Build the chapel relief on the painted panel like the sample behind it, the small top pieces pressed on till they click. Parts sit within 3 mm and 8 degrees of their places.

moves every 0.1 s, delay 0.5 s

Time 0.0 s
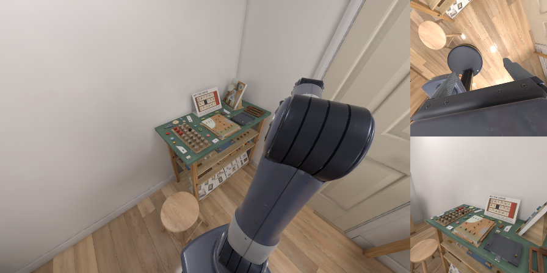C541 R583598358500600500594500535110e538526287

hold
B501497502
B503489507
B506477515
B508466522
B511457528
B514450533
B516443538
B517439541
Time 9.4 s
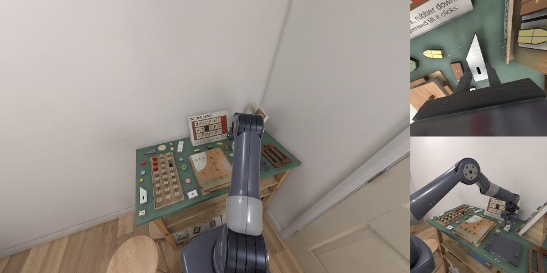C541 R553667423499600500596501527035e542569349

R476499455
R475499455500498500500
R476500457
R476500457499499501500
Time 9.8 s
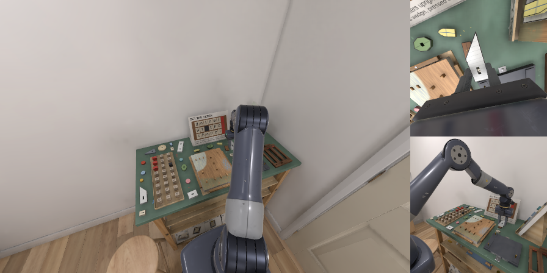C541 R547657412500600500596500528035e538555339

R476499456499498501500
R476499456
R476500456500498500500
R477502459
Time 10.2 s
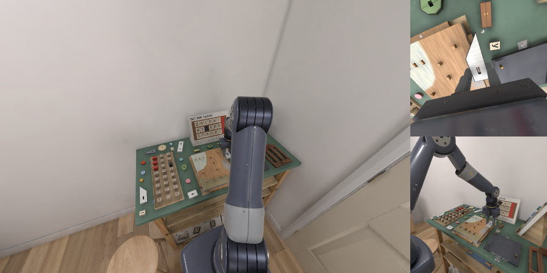C541 R536657392500600501595500531035e532543327

R481505465499499500500
R486508473
R493506486500499501500
R498502496
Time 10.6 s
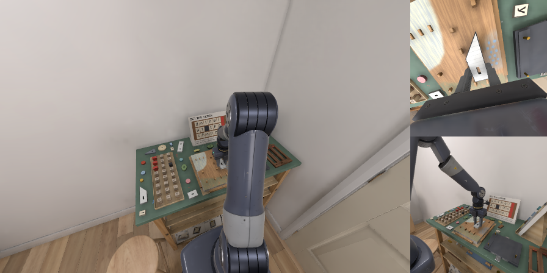C541 R525657373500600500594500533035e527535316

hold
hold
hold
hold
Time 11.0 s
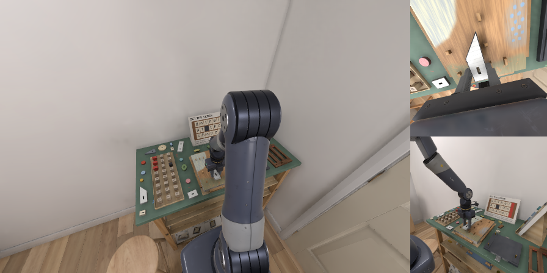C541 R517659358500600500594500535035e524532309

R500500501
hold
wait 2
R501502499
R501504498500501500500
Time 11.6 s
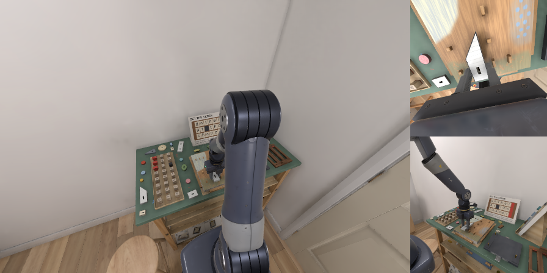C541 R516660357499600500594501535035e524532308

R500505499
R500504500
hold
hold
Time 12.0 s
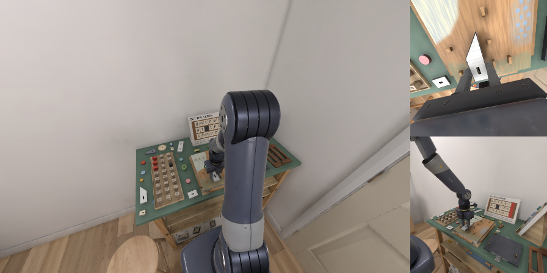C541 R516660358499600500594501535035e524532309

hold
R500504500
R500507500
R500506500
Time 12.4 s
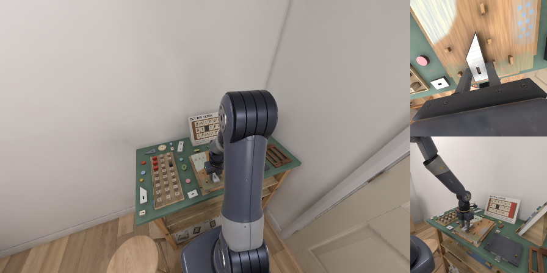C541 R516662357499600500594501534035e523533310

R501504500
R501503500
hold
hold
R500502500500500500510
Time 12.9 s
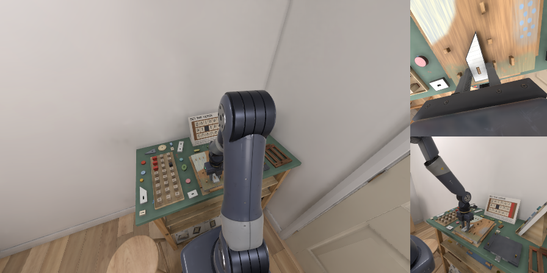C541 R516663357499600500594501534035e523533312

hold
hold
R501499499
R501494499
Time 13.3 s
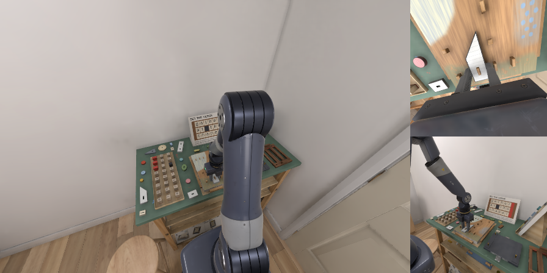C541 R516664357499600500594501534035e523534313

R501486499
R491482497
R474483493
R460488490
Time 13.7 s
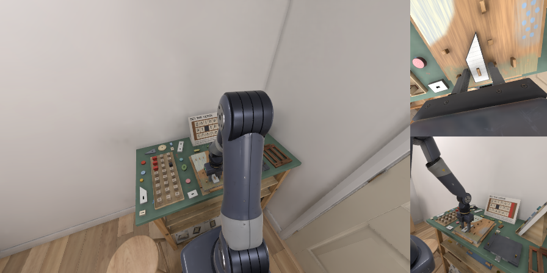C541 R516665357499600500594501534045e523534313

R453495488
R448498486500499500500
R447500486
R448500486
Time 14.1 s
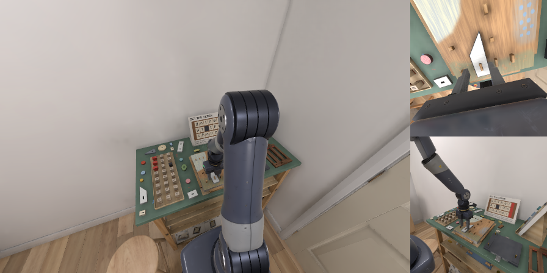C541 R513659356499600500594501534045e523532309

R447500486
R448500486
R447500486
R448500486
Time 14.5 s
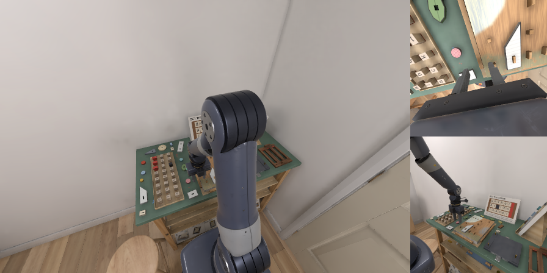C541 R492657351500600500594500535045e515531304

R447500486
R449500486
R449500486
R450502487
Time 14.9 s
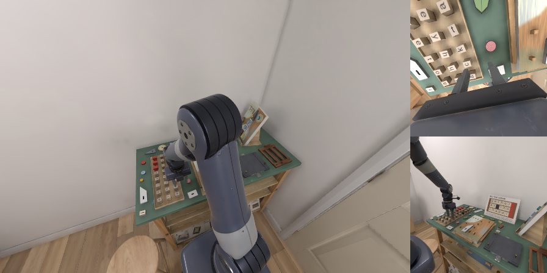C541 R469657345500600500594500535045e505533303

R453507488
R463514490
R476522493
R488520497
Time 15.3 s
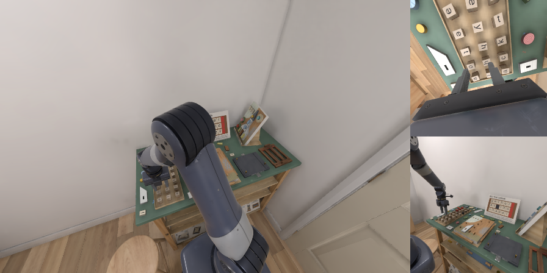C541 R446657339500600500594500535045e493537302

R496510499
hold
hold
hold
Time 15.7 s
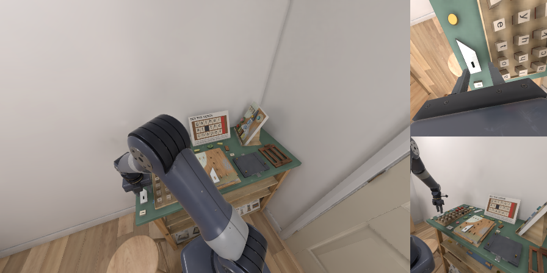C541 R427662334500600500594500535045e481543302

hold
hold
R502499500
hold
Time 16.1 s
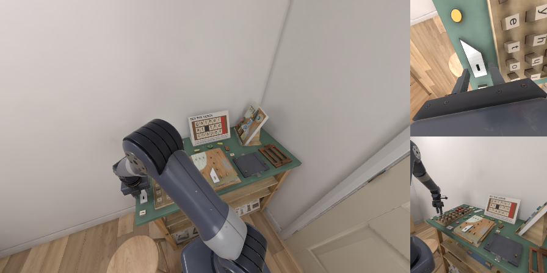C541 R425666334500600500594500535045e477547303

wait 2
R500505498
R499510497
R499512498
R500510500
hold
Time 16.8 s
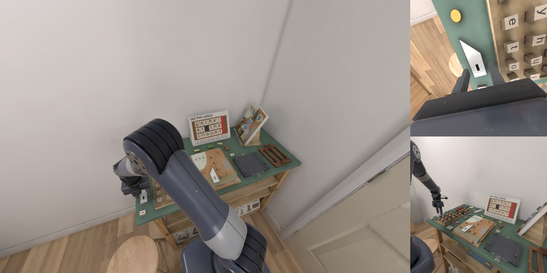C541 R425666334500600500594500535045e477547303

hold
hold
R501500500500500500460
R501500500500499500460
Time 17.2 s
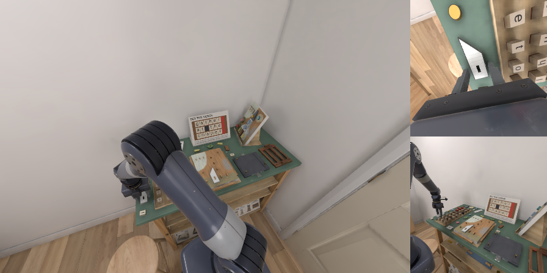C541 R425669333500600500594500535045e475549304

R501499499500500500460
R501499499500500500500
R501494500
R501485500
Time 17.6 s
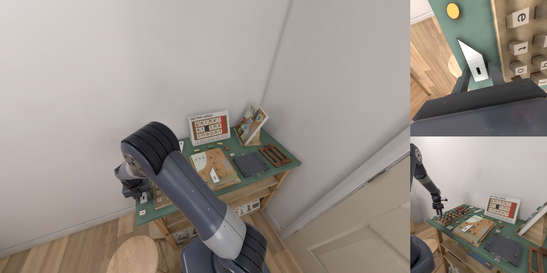C541 R425671333500600500594500535045e474549304

R507476501
R516470504
R529472508
R541482511
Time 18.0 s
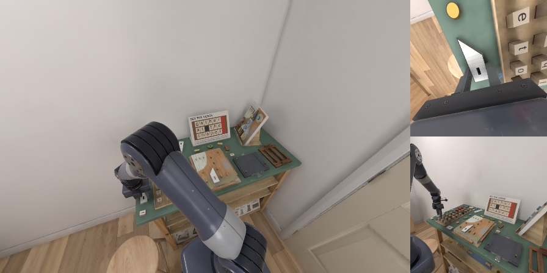C541 R425671333500600500593500536035e474550304

R548491513
R550497513
R549499513500501499500
R550500514
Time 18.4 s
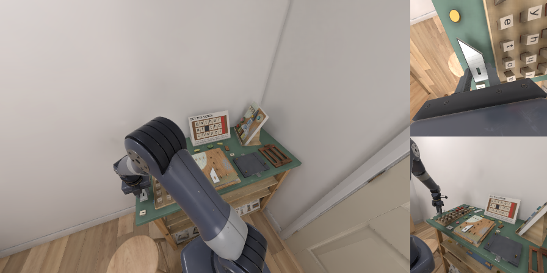C541 R428662334500600500593500536035e480544302

R551500514
R550499513
R550499513
R550500514
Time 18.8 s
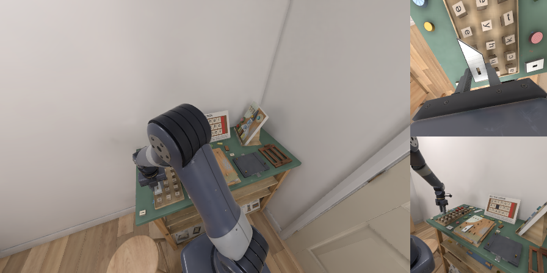C541 R447657339499600499593501536035e493537302

R550500514
R551500514
R550499514
R550500514500501500500
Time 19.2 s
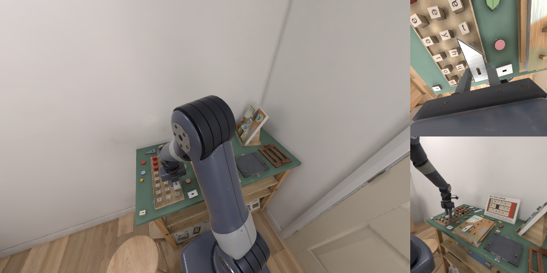C541 R469657345500600499594500535035e504533303

R549500514
R550500514
R551500514
R550500514
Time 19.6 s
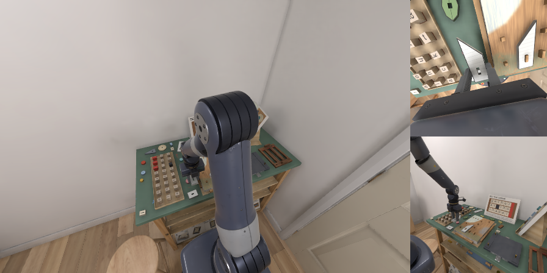C541 R490657351500600499594500535035e513531304

R544503513
R537508511
R524508508
R510504503
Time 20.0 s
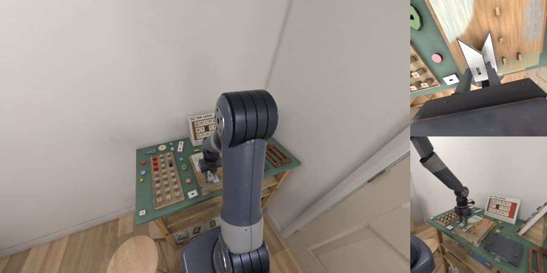C541 R512657357499600499594501534035e522531307

hold
hold
R500500500
hold
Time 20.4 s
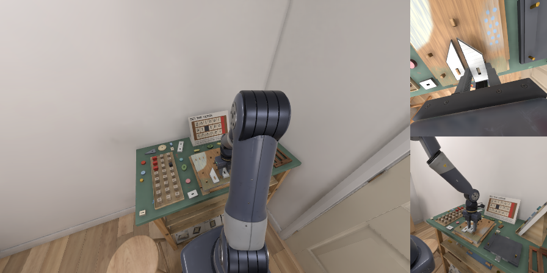C541 R531659363499600499594501534035e530533311

hold
R499500500
hold
hold
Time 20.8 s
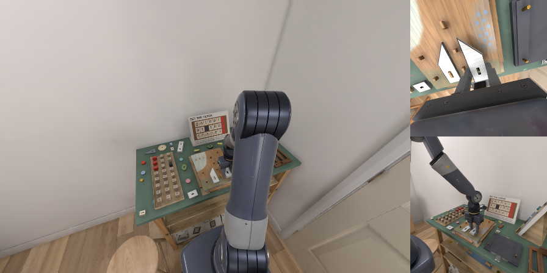C541 R534660364500600499594500534035e531534312

hold
R500502499
R500504499
R500505499
R500504499
hold
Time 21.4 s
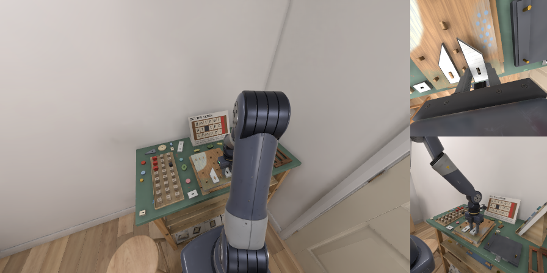C541 R533660364500600499594500534035e531534313

hold
hold
hold
hold
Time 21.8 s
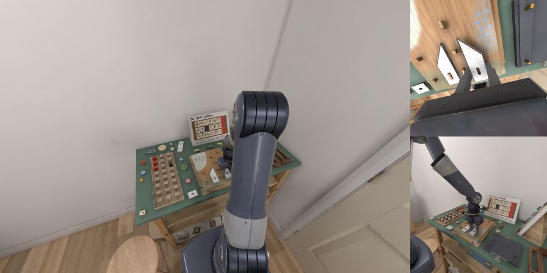C541 R533662364500600499594500534035e531534314

hold
hold
R500503499
R500506499
R500506499
R500505499
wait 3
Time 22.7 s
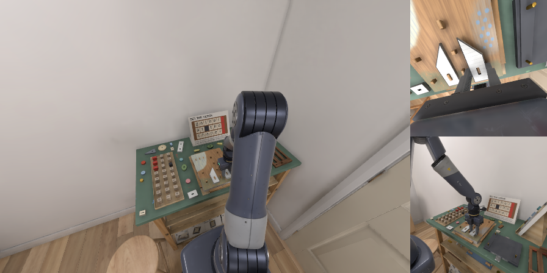C541 R533663363500600500594500534035e531535315

R500500499500501500510
R500500499500501500509
hold
hold
R500495500
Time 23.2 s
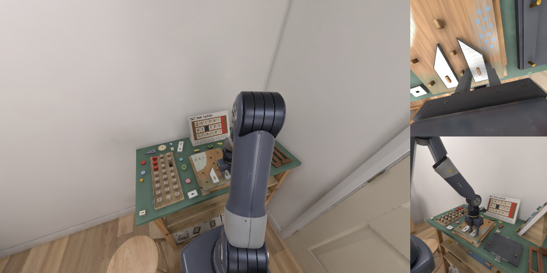C541 R533665363500600500594500534035e531536316

R500486500
R492481502500499500500
R477483506
R463489510500499500500
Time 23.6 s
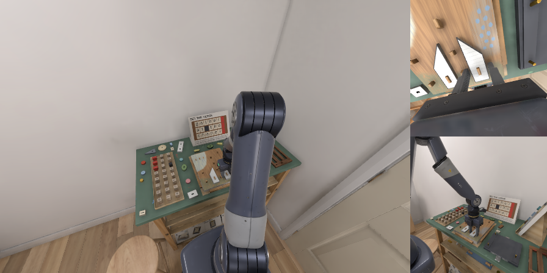C541 R533665363500600500594500533044e531536316

R455494513500498500500
R451498514500498500500
R451500514500498500500
R452500514500498501500
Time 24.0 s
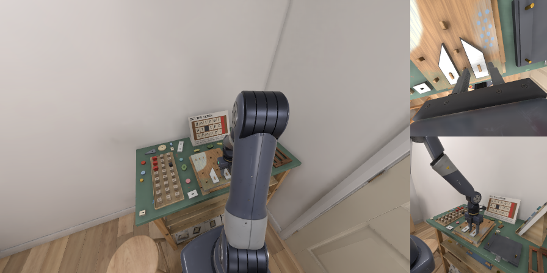C541 R532660364500600500594500534044e530534313

R451500514500498501500
R452500513501498501500
R451500513501498500500
R453503513500498500500
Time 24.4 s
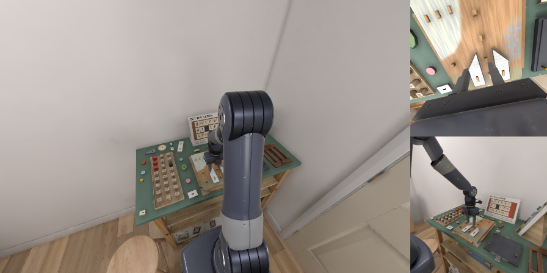C541 R513657369501600500593500536044e522535314

R457508512500498501500
R466514510500498501500
R478521506
R489520503
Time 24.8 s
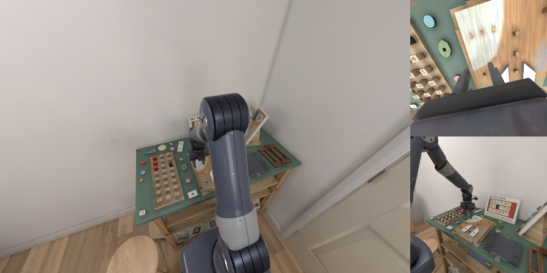C541 R492657375500600500592500539044e512539318

hold
R501501500
hold
hold
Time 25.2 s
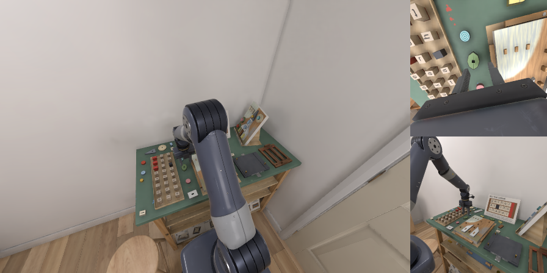C541 R473660381501600500591500542044e502546324

hold
hold
hold
R502499499
